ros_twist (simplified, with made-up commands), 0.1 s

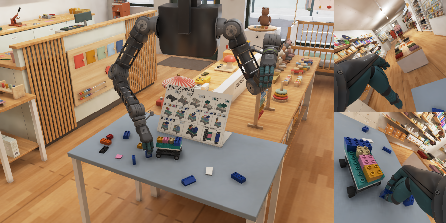R 443 -106 42, -4 2 -100, 77 63 -2, 12, tips 15 30 124, 24 56 126, 6 58 125, -10 40 65. L 449 437 466, 34 -1 -94, -94 0 -34, 96, tips 15 12 123, 21 -106 124, 4 -106 125, -13 -107 122. Base. Camera 1817 449 959, -86 -28 -42, -30 95 -2

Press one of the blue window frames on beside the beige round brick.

right_twist: {linear: {x: 0.000, y: 0.000, z: 0.011}, angular: {x: 0.00, y: 0.00, z: 0.00}}
right_gripper: {position: 0.000}
right_thumb: {thumb_x: 0.009, thumb_y: 0.027, thumb_z: -0.023}
right_index: {index_x: -0.011, index_y: -0.026, index_z: -0.014}
right_middle: {middle_x: -0.009, middle_y: -0.024, middle_z: -0.015}
right_ring: {ring_x: 0.000, ring_y: 0.000, ring_z: 0.000}
left_twist: {linear: {x: 0.000, y: 0.000, z: 0.000}, angular: {x: 0.00, y: 0.00, z: 0.00}}
left_gripper: {position: 0.096}
left_thumb: {thumb_x: 0.000, thumb_y: 0.000, thumb_z: 0.000}
left_index: {index_x: 0.000, index_y: 0.000, index_z: 0.000}
left_middle: {middle_x: 0.000, middle_y: 0.000, middle_z: 0.000}
left_ring: {ring_x: 0.000, ring_y: 0.000, ring_z: 0.000}
cmd_vel: {linear: {x: 0.000, y: 0.000}, angular: {z: 0.00}}
